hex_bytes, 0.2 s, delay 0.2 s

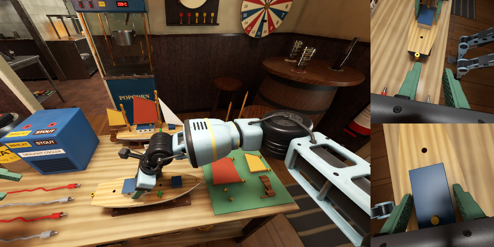R -170 466 225, -50 86 -7, -13 0 99, 64. L -424 314 149, 70 71 10, 14 0 -99, 34. Base. Head -8 39. Camera 584, 0 63 77, 100 0 0

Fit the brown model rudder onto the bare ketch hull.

84C7F57018037FB7BD6AD800800800800800800B02800800800800800
